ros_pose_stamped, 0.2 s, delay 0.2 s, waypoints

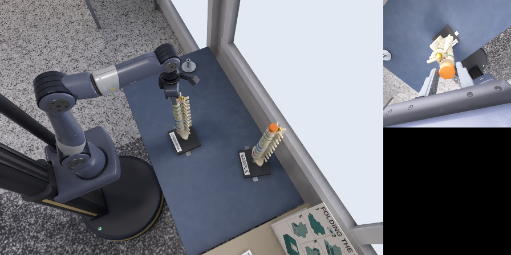R 507 1 451, 1 0 -100, -39 -92 0, 39. Base. Camera 382 -516 1287, 14 40 -91, 92 -40 -3
pose: {position: {x: 0.5073, y: 0.0009, z: 0.4509}, orientation: {x: 0.980, y: -0.197, z: 0.003, w: 0.001}}
gripper: {position: 0.0392}
base: {forward: 0.0000, left: 0.0000, turn_left: 0.000}

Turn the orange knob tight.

pose: {position: {x: 0.5072, y: 0.0010, z: 0.4509}, orientation: {x: 0.971, y: 0.237, z: 0.002, w: -0.001}}
gripper: {position: 0.0402}
base: {forward: 0.0001, left: 0.0000, turn_left: 0.000}
